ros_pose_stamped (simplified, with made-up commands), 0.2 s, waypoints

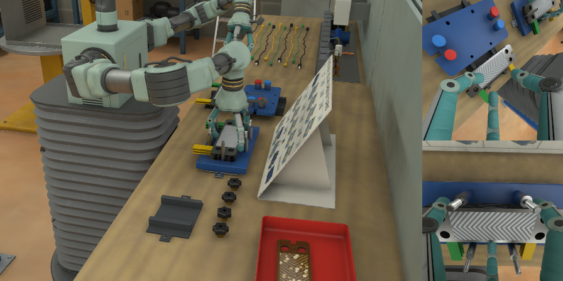R 454 -137 53, 0 0 -100, -48 -88 0, 119, tips 0 -83 145, 67 37 146, -38 21 147. L 386 284 168, 0 -53 -85, 0 -85 53, 45, tips 0 43 146, 22 -12 147, -21 -10 146. Base. Camera 687 -1395 692, -20 87 -46, 97 23 1
right_pose: {position: {x: 0.4539, y: -0.1370, z: 0.0527}, orientation: {x: -0.969, y: 0.246, z: 0.000, w: 0.002}}
right_gripper: {position: 0.1189}
right_thumb: {thumb_x: 0.0000, thumb_y: -0.0827, thumb_z: 0.1455}
right_index: {index_x: 0.0669, index_y: 0.0373, index_z: 0.1458}
right_middle: {middle_x: -0.0379, middle_y: 0.0205, middle_z: 0.1470}
left_pose: {position: {x: 0.3865, y: 0.2840, z: 0.1682}, orientation: {x: 0.962, y: 0.002, z: 0.001, w: 0.274}}
left_gripper: {position: 0.0448}
left_thumb: {thumb_x: 0.0000, thumb_y: 0.0429, thumb_z: 0.1465}
left_index: {index_x: 0.0221, index_y: -0.0124, index_z: 0.1471}
left_middle: {middle_x: -0.0205, middle_y: -0.0104, middle_z: 0.1460}
base: {forward: 0.0000, left: 0.0000, turn_left: 0.000}

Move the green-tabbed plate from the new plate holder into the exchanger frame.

right_pose: {position: {x: 0.4543, y: -0.1369, z: 0.0516}, orientation: {x: -0.970, y: 0.244, z: 0.000, w: 0.002}}
right_gripper: {position: 0.1244}
right_thumb: {thumb_x: 0.0000, thumb_y: -0.0877, thumb_z: 0.1455}
right_index: {index_x: 0.0699, index_y: 0.0393, index_z: 0.1458}
right_middle: {middle_x: -0.0389, middle_y: 0.0215, middle_z: 0.1470}
left_pose: {position: {x: 0.3861, y: 0.2839, z: 0.1684}, orientation: {x: 0.962, y: 0.002, z: 0.001, w: 0.274}}
left_gripper: {position: 0.0444}
left_thumb: {thumb_x: 0.0000, thumb_y: 0.0427, thumb_z: 0.1463}
left_index: {index_x: 0.0211, index_y: -0.0118, index_z: 0.1468}
left_middle: {middle_x: -0.0203, middle_y: -0.0102, middle_z: 0.1459}
base: {forward: 0.0000, left: -0.0002, turn_left: 0.000}
